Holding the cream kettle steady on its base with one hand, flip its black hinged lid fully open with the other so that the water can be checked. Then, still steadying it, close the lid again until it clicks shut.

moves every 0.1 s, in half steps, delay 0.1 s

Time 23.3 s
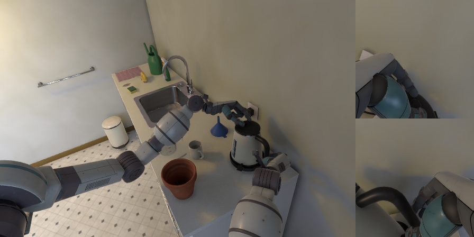C535 R573690417487562578599499517037t521530653i530586655m506590654e491669273 L553659453557545431423500436021t525470653i524413655m509445583e410677420

R501472458t500488500i500511500m500511500 L474458532508500507500t497511500i498491500m500500508
R498464450500500502500i500508500 L469448538509500509500t498508500i498492500m500499506
R494458445i500505500m500503500 L467440540511500509500
R492458447e506504448 L467442538511500509500t499502500
R489464453m500498500 L469448534509500509500m500500501
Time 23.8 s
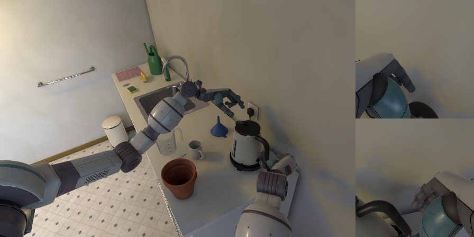C535 R572679404488561578599500516060t521518653i530598655m506600654e494670260 L545644463554555436423501436038t522482653i521402655m509446592e408667429

R489468463 L474458530507500509500
R490478473 L484472523506500506500
R493490485 L491484515
R496498494 L498494506
L500500502
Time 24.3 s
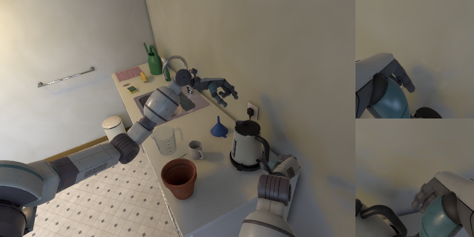C535 R570673398487561578599500516060t521518653i530598655m506599654e495670253 L541637468551560438423500436038t521482653i521402655m509446593e407661433

hold
R500504500
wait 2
R500504500 L500504500
R500506500
L500504500
hold
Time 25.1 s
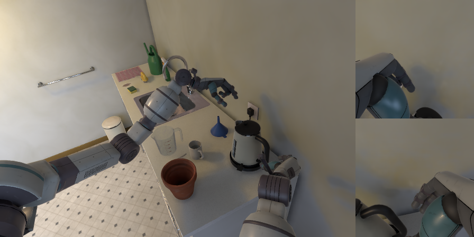C535 R570674398487561578599500517060t521518653i530598655m506598654e495670253 L541637468551560438423500436038t521482653i521402655m509446593e407661433

hold
hold
hold
hold
hold
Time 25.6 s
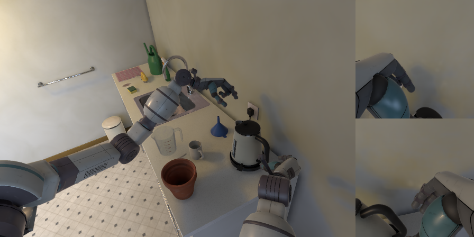C535 R570674398487561578599500517060t521518653i530598655m506598654e495670253 L540637468551560438423500436038t521482653i521402655m509446593e407661433

hold
hold
